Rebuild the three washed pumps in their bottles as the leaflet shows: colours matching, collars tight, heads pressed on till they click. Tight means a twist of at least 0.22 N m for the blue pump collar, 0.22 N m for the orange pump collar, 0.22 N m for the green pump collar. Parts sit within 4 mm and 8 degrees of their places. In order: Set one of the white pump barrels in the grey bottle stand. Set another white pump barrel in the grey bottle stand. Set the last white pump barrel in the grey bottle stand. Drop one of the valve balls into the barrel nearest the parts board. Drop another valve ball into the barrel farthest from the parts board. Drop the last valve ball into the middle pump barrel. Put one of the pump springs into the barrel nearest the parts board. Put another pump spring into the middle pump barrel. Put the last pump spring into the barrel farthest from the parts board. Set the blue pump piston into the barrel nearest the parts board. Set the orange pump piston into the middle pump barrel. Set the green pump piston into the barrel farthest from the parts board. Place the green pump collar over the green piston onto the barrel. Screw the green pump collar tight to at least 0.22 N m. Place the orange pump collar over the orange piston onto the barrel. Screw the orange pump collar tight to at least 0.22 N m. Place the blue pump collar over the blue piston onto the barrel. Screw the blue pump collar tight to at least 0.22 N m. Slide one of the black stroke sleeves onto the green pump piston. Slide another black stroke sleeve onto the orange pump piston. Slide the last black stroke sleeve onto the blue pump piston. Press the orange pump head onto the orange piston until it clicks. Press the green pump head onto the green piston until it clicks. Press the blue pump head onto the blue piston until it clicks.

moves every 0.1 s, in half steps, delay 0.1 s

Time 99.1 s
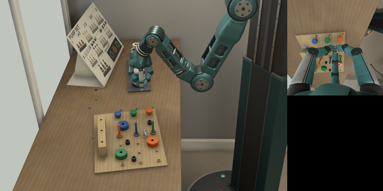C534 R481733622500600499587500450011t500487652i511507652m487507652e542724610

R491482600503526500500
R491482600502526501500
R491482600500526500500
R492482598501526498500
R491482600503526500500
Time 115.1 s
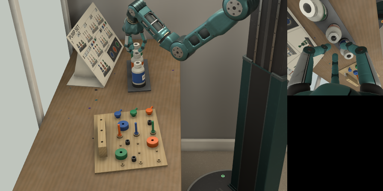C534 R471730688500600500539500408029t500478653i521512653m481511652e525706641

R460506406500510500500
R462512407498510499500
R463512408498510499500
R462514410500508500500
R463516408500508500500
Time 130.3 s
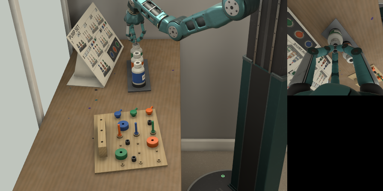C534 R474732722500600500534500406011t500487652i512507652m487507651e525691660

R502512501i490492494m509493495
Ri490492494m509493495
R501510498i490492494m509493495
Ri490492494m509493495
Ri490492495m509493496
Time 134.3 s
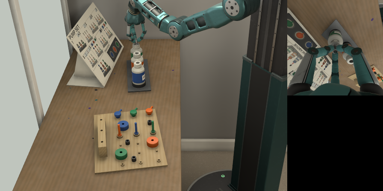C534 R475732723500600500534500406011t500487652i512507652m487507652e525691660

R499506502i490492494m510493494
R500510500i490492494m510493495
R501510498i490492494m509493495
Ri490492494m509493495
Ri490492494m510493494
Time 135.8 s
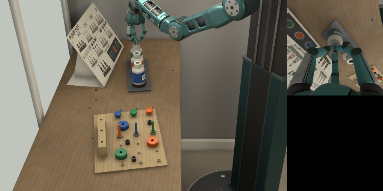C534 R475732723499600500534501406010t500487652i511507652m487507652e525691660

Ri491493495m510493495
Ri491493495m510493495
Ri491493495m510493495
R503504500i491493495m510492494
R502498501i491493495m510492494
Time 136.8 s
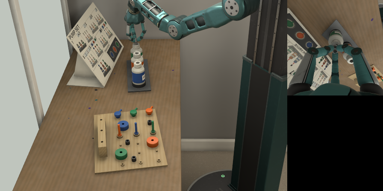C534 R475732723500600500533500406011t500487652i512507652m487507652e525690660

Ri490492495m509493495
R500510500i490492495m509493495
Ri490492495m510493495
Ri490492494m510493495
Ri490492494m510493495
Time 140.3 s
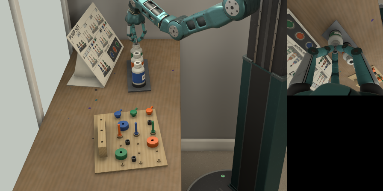C534 R475732723500600500534500406010t500487652i512507652m488507652e525691660

R501506498i491492495m509492495
R502498497i491492495m509492495
R502496497i491492495m509492495
R501506498i491492494m510492494
R501512498i491492494m510492494
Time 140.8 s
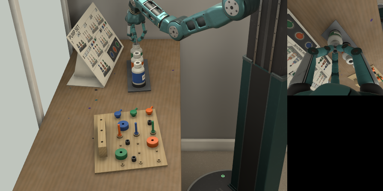C534 R476732723500600500534500406011t500487652i512507652m487507652e526691660

Ri491492494m510492494
Ri491492495m509492494
Ri491492495m509492494
Ri491492495m509492494
Ri491492495m509492495
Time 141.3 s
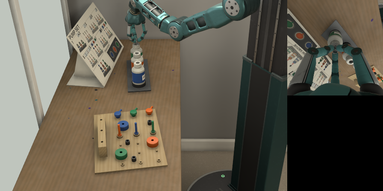C534 R476732723500600500534501406010t500487652i511507652m487507652e526691660

Ri491492495m509492495
R500504497i491492495m509492495
R500496497i491492495m509492495
R500498497i491492495m509492495
R498508499i491492494m509492494
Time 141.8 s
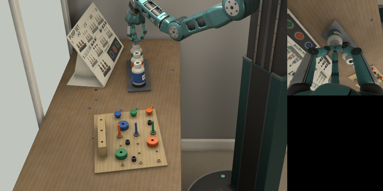C534 R476732723500600500534500406011t500487652i512507652m487507652e526691660

R501510498t500508496i491492494m509492494
R501510498i491492494m510492494
Ri492492495m509492494
R500508500i492493495m510492494
Ri492493496m510492495
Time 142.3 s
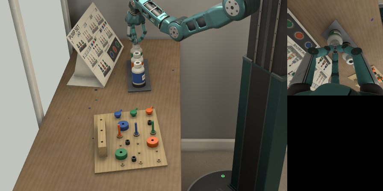C534 R475732723500600500534501406010t500487652i511507652m487507652e526691660

Ri491492496m510492495
Ri491492496m510492495
R503502500i491492495m510492494
R504494501i491492495m510492494
R503500502i491492494m510492494
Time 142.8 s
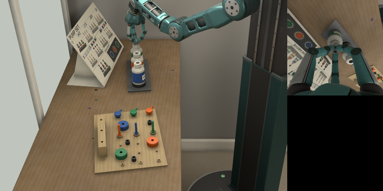C534 R476732722500600500534500406011t500487652i511507652m487507652e526691660

R502510501i491492494m510492494
R501510498i491492494m510492494
Ri491492495m510492495
Ri491492495m510492494
Ri491492495m509492494
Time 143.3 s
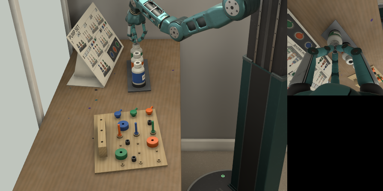C534 R476732723499600500534501406010t500487652i511507652m487507652e526692660

Ri491492495m510492494
Ri491492495m509492495
R501496498i491492495m509492495
R500478500i491492495m509492495
R496464499i491492494m510492494
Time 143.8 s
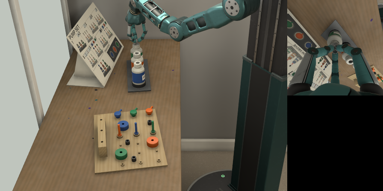C534 R476732723500600500534500406011t500487652i512507652m487507652e526692660

R494462495i491492494m510492494
R495482496i491492494m510492494
R498508499i491492494m510492494
R498518499i491492494m509492494
R500512500i491492494m509492494
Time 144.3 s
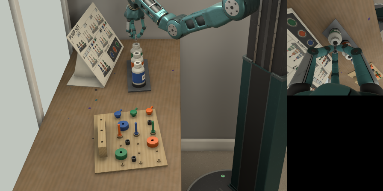C534 R475727722500600500534500406011t500487652i512507652m487507652e525690660

R500506500i491492494m509492494
Ri491492494m509492494
Ri491492494m509492494
Ri491492495m509492495
Ri491492495m509492495
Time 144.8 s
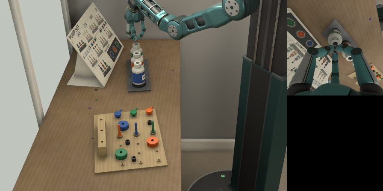C534 R475728722500600500534500406011t500487652i512507652m487507652e525690660

Ri491492495m509492495
Ri491492494m509492495
Ri490492494m509492495
Ri490492494m509492495
Ri491492494m509492494
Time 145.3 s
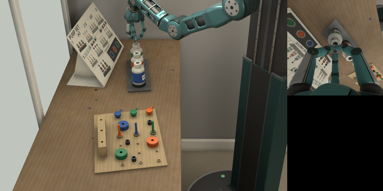C534 R475729722500600500534500406011t500487652i512507652m487507652e525690660

Ri491492494m509491494
R503506500i491492494m509491494
R505512496i491492494m509492494
R505520496i491492494m509492494
R503522500i491492494m509492494
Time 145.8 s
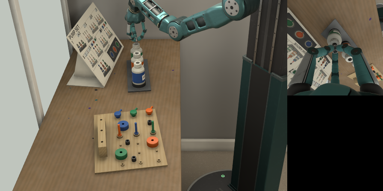C534 R476730722500600500534500406011t500487652i512507652m487507652e525691660

R500516500i491492494m509492495
R500508500i491492495m509492495
Ri491492495m509492495
Ri491492495m509492495
R501506498i491492495m509492495
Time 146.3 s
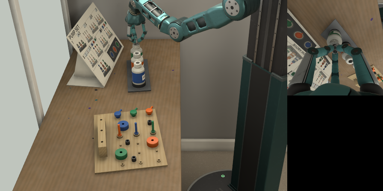C534 R476732722500600500534500406011t500487652i512507652m487507652e526692659

R503500500i491492495m509492495
R504492501i491492495m509492495
R503498502i491492494m509492495
R502508501i490492494m509492495
R501512498i490492494m509492495
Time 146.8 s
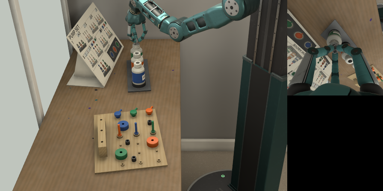C534 R476732722500600500534500406011t500487652i512507652m487507652e526692660

Ri491492495m509492495
Ri491492495m509492495
Rt500507497i491492495m509492495
Ri491492495m509492495
R501502498i491492494m509492494
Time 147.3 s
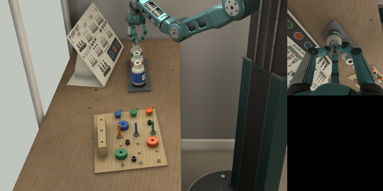C534 R476732722500600500534500406011t500487652i511507652m487507652e526692659

R501496498i491492494m509492494
R497494498t500508496i491492494m509492494
R492492497i491492494m509492495
R495502496i491492494m509492495
R498512499i491492494m509492495
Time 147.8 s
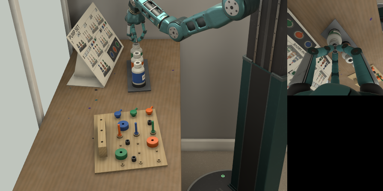C534 R475731722500600500534500406011t500487652i512507652m487507652e526692659

R500512500i491492494m509492494
R501508498i491492495m509492495
Ri491492495m509492495
Ri491492495m508492495
Ri491492494m509492495
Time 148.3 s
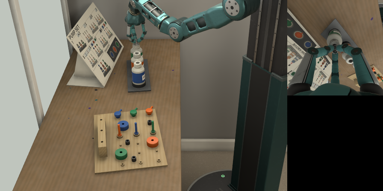C534 R475732722500600500533500406011t500487652i512507652m487507652e526692659

Ri491492494m508492495
R500506500i491492494m508492495
R500500500i491492495m508492495
R501496498i491492495m508492495
R503494500i491492495m509492495
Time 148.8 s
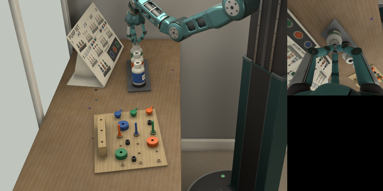C534 R475732722500600500534500406011t500487652i512507652m487507652e526692659

R506494502i491492494m508492495
R504504501i491492494m509492495
R503512500i491492494m509492495
R500510500i491492495m509492495
Ri491492495m509492495
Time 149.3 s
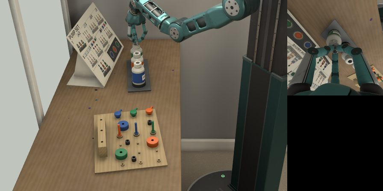C534 R476732722500600500534500406011t500487652i511507652m487507652e526692659

Ri491492495m509491495
Ri491492495m509492495
Ri491492495m509492495
Ri491492495m509492495
Ri491492495m509492495
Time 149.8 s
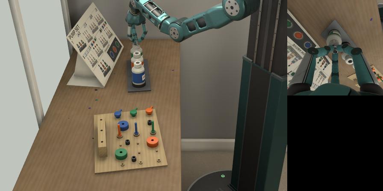C534 R476732722500600500534500406011t500487652i512507652m487507652e526692659

R500494500i491492495m509492495
R500476500i491492495m509492495
R497464500i491492494m509491495
R493464500i491492494m509491495
R494484498i491492494m509491495
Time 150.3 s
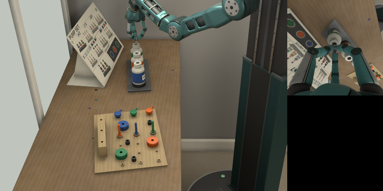C534 R475726722500600500533500406011t500487652i512507652m487507652e525690660

R498508499i491492494m509491494
R500518500i491492494m509491494
R499512502i491492494m509491494
R500506500i491492494m509491494
Ri491492494m509491494
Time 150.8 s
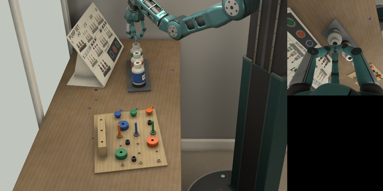C534 R475728722500600500534500406011t500487652i512507652m487507652e525690660

Ri491492494m509491494
Ri491492494m509491494
Ri491492494m509491494
Ri491492494m509491494
Ri491492494m509491494
Ri491492494m509491494
Ri491492494m509491494
Ri491492494m509491494
Ri491492494m509491494
R498506499i491492494m509491494
R497512498i491492494m509491494
